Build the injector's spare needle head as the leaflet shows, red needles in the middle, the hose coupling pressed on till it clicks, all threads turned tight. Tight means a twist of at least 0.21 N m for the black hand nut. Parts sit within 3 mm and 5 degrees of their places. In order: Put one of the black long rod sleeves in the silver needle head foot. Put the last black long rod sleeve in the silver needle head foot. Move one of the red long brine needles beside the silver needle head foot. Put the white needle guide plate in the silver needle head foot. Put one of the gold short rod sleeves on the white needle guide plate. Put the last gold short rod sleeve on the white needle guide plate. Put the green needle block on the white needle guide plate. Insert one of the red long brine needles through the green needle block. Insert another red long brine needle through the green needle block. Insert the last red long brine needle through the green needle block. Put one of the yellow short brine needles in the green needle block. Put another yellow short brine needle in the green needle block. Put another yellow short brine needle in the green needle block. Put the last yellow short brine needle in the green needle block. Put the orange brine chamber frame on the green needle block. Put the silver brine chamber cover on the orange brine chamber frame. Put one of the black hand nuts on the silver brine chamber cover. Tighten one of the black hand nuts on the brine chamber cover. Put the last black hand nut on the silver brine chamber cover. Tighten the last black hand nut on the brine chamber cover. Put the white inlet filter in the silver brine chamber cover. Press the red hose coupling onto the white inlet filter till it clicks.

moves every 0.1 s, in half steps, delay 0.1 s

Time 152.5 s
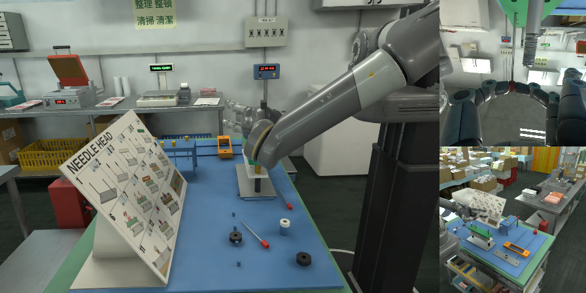C520 R529551459507499600400499507007t500482657i530609670m500513659r470594676e604495383

R501512502e509522496
R500510500m500494497e509524496
R500512500e509528496
R500510500e508524497
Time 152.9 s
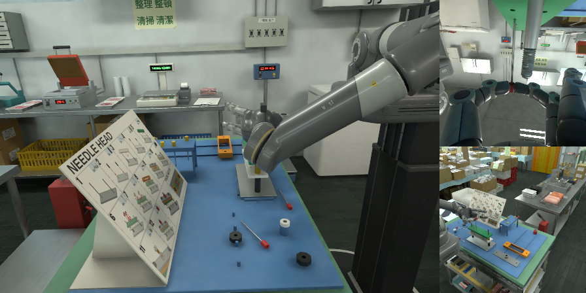C520 R529553459507499600400499507006t500483657i530609670m500512659r470594676e606500382

R500508500e506518498
Re502510499
hold
Ri500499500m500495498
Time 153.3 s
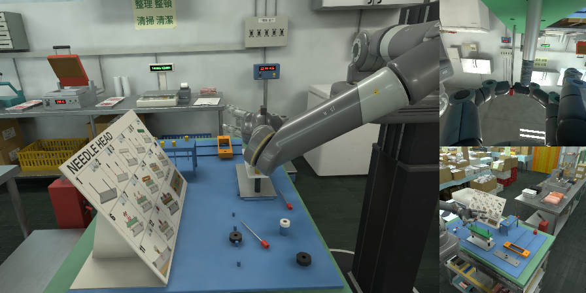C520 R529555459507499600400499507005t500483657i530609670m500511659r470594676e608504381

Rt500502499i500501499m500497499r500503499
Ri500504497r500508497
Ri500501499m500498499r500510495
R500498500i500501499r500509495
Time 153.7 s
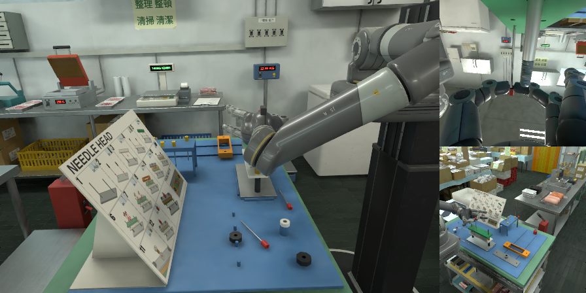C520 R529555459507499600400499507005t500483657i530609669m500511659r470597675e608504381

R500496500r500507496e504508499
R500490500i500500499r500505497e513512498
R500482500e513510498
R500478500e513506498
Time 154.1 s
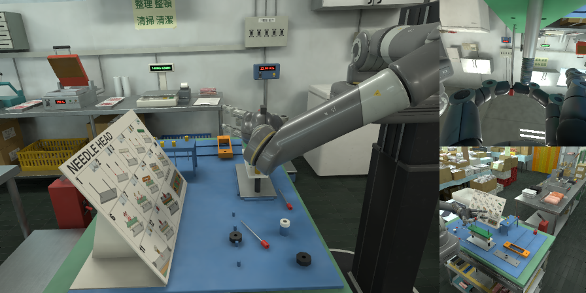C520 R529554459507499600400499507005t500483657i530609669m500511659r470607670e609505381

R501480502500502500500e513508498
R501482502e513510498
R498486501500500500500e513514498
R500492500e509516499
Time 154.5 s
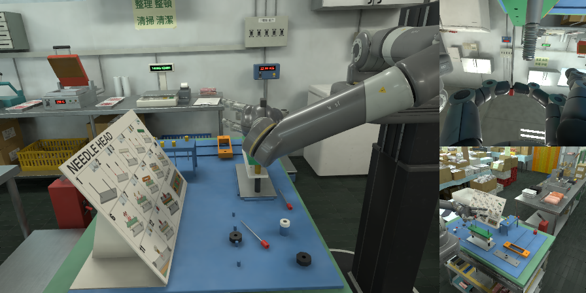C520 R529549459508500600400499508005t500483657i530609668m500511659r470608669e612506381

hold
hold
hold
hold
hold
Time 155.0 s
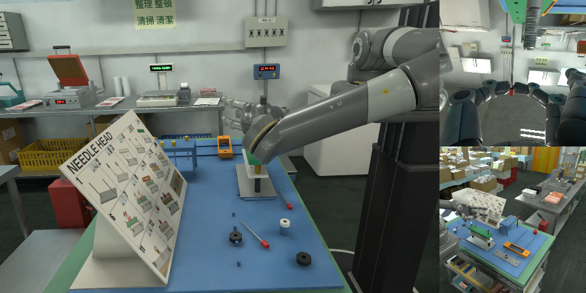C520 R529548459508500600400499508005t500483657i530609668m500511659r470608669e613508381

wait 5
R500502500
R498506501
R498508501
R499508503
R501510502
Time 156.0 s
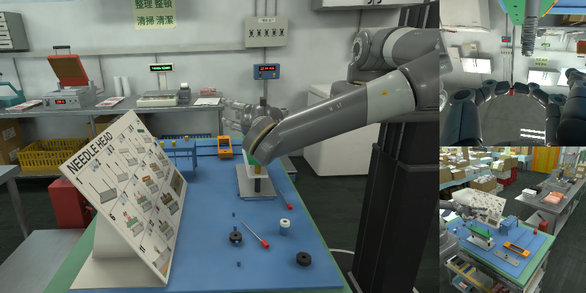C520 R529550459508500600400499508005t500483657i530609668m500511659r470608669e613509381

R501510502
R498510501
R498510501
R500510500
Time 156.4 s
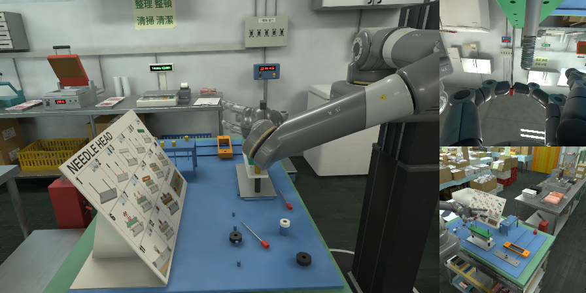C520 R529552459508500600400499508005t500483657i530609668m500511659r470608669e612510381

R500510500502498499500
R500510500
R500510500500500500500
R500510500
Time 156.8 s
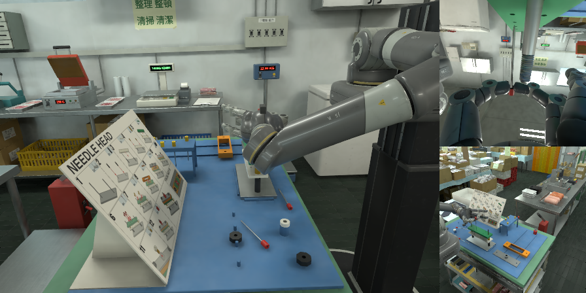C520 R528554459507499600400500507005t500483657i530609668m500511659r470608669e612512381

R500510500
R501510502
R501508502t500501500m500498500r500501500
R500508500t500501501i500516489m500499501r500516488
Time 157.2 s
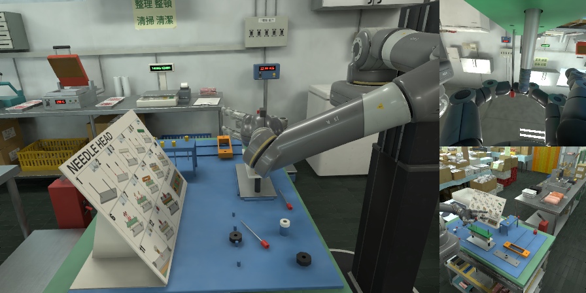C520 R529556459507499600400500507002t500484657i530609668m500510659r470608669e612513381

Rt500504501m500497501
Rt500504501m500498501
Rt500505501
Rt500500499
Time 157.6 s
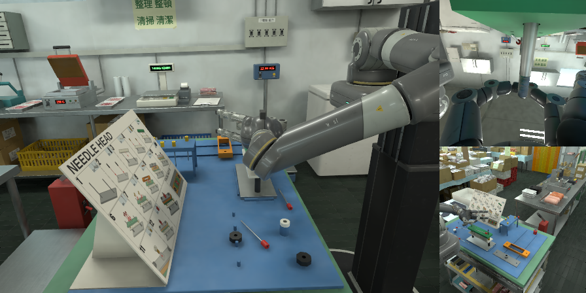C520 R528557459507499600400500507000t500487658i530624658m500508660r470623658e611514381

Rt500501498i500498502m500496498r500498502
Rt500501498i500496504r500495504
Rt500502499i500495505r500494505
Ri500495504r500493505
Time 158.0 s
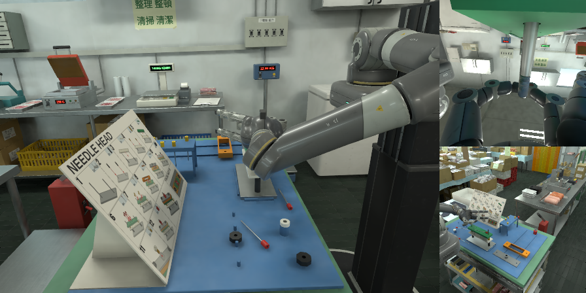C520 R529557459507499600400500507000t500487657i530623659m500507660r470622659e611513381

R498500501498502501500m500498499
R498500504494510502500t500498500i500502498m500502500r500501500
R496502508488522503500t500493501i500509493m500509500r500505496
R492504513480538506500t500490501m500513500r500508494
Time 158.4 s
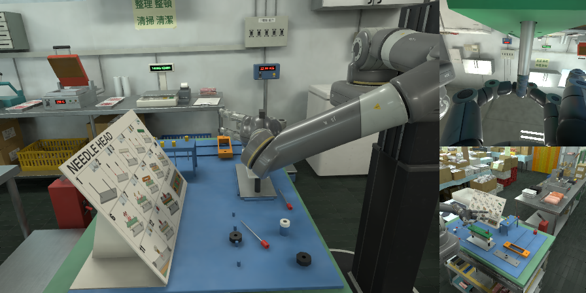C520 R529557459510501599401499510000t500487658i530615665m500508660r470617663e609512381

R489504517472552509500t500492500
R489502519468560514500
R491504523470562516500
R492504524472562519500
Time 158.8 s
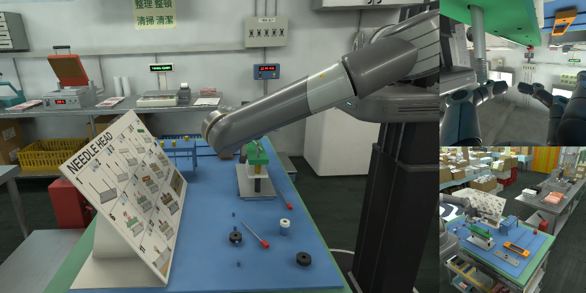C520 R527559462543521588410497544018t500478658i530624658m500520660r470625657e586503387

R492504524472562523500e396448565
R492504524475562527500
R495504525478562529500
R497504524482562531500
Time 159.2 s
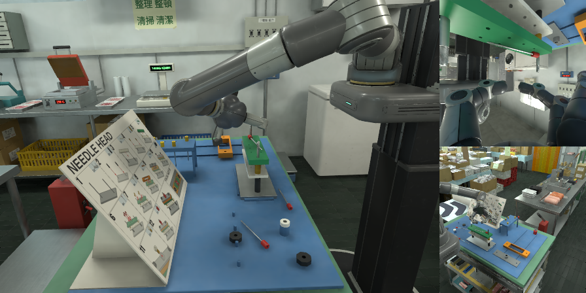C520 R526560466570545555440498580020t500477658i530624657m500521660r470625657e564491400

R497504524486562533500
R498504523491560533500
R498504523495560535500e482454541
R500504522497560536500e493460529
